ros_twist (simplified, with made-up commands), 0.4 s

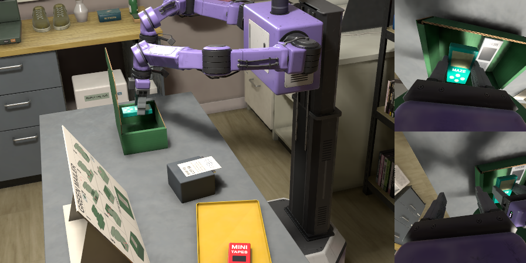R 516 -184 169, 14 0 -99, 2 100 1, 70. L 577 -38 94, 15 0 -99, 3 100 0, 54. Base. Camera 808 1725 923, -21 -86 -47, -96 27 -5

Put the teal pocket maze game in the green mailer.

right_twist: {linear: {x: 0.000, y: 0.000, z: 0.000}, angular: {x: 0.00, y: 0.00, z: 0.00}}
right_gripper: {position: 0.070}
left_twist: {linear: {x: -0.001, y: 0.000, z: -0.122}, angular: {x: 0.00, y: 0.00, z: 0.00}}
left_gripper: {position: 0.051}
cmd_vel: {linear: {x: 0.000, y: 0.000}, angular: {z: 0.000}}
